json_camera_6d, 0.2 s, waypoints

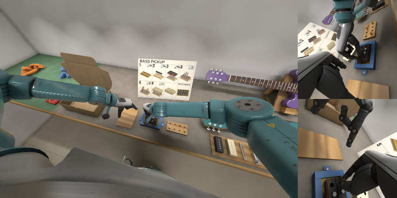R -8 108 658, 0 64 77, -49 -67 56, 0, tips 16 38 124, 16 57 125, 7 45 63. L -127 81 609, 0 63 77, -87 38 -31, 68, tips 15 10 124, 15 -103 125, 6 -43 74. Base. Head 16 50. Camera 1454, 0 -64 -77
{"right": {"position": [-0.008, 0.108, 0.658], "rotation": [-0.871, 0.379, -0.312, -0.491, -0.671, 0.555], "gripper": 0.000, "thumb": [0.016, 0.038, 0.124], "index": [0.016, 0.057, 0.125], "middle": [0.007, 0.045, 0.063]}, "left": {"position": [-0.127, 0.081, 0.609], "rotation": [0.494, 0.672, -0.552, -0.869, 0.382, -0.314], "gripper": 0.068, "thumb": [0.015, 0.010, 0.124], "index": [0.015, -0.103, 0.125], "middle": [0.006, -0.043, 0.074]}, "base": [0.000, 0.000, 0.000], "head": [0.278, 0.877]}

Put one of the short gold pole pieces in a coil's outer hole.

{"right": {"position": [-0.008, 0.112, 0.661], "rotation": [-0.871, 0.376, -0.317, -0.492, -0.670, 0.556], "gripper": 0.000, "thumb": [0.016, 0.050, 0.120], "index": [0.018, 0.044, 0.120], "middle": [0.007, 0.045, 0.063]}, "left": {"position": [-0.126, 0.081, 0.610], "rotation": [0.486, 0.675, -0.555, -0.874, 0.375, -0.309], "gripper": 0.068, "thumb": [0.015, 0.009, 0.123], "index": [0.015, -0.103, 0.125], "middle": [0.006, -0.043, 0.075]}, "base": [0.000, 0.000, 0.000], "head": [0.276, 0.877]}
